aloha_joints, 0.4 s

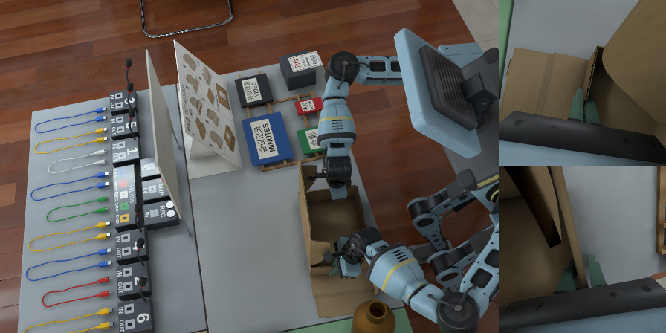R joints 132 17 -112 99 96 -79 83, 484 -73 804, -1 -15 -99, -7 -99 15, 21. L joints 118 45 -99 111 61 -69 67, 559 186 798, 40 -5 -91, -12 -99 1, 2. Torso joints 333. Base. Camera 774 823 2407, -2 -56 -83, -98 18 -10
[2.067, 0.780, -1.729, 1.945, 1.069, -1.206, 1.165, 0.02, 2.302, 0.291, -1.948, 1.720, 1.669, -1.374, 1.451, 0.19, 0.333, 0.000, 0.000, 0.000]

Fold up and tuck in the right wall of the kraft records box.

[2.048, 0.774, -1.744, 1.924, 1.066, -1.194, 1.152, 0.00, 2.328, 0.210, -1.983, 1.671, 1.686, -1.504, 1.386, 0.34, 0.333, 0.000, 0.000, 0.000]
